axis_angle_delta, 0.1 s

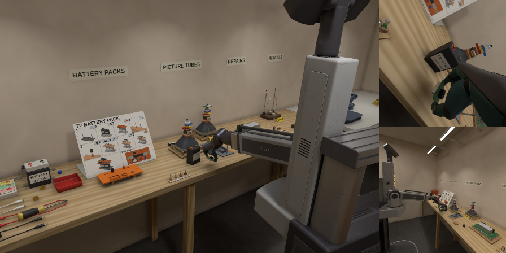R 667 97 852, 14 -35 -93, 95 31 3, 25, tips 15 14 122, 15 74 123, 7 33 76, -8 29 69, -17 31 61. Base. Camera -615 856 1603, 84 -41 -35, -43 -90 2

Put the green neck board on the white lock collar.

position: 0.2 -0.4 0.0; rotation: 0.93 0.27 -0.25 9.8; gripper: 1.0; thumb: 0.1 0.9 -0.1; index: 0.1 -0.8 -0.1; middle: 0.0 0.0 0.1; ring: 0.0 0.0 -0.1; little: 0.1 0.0 0.1
base: 0.0 0.0 0.0
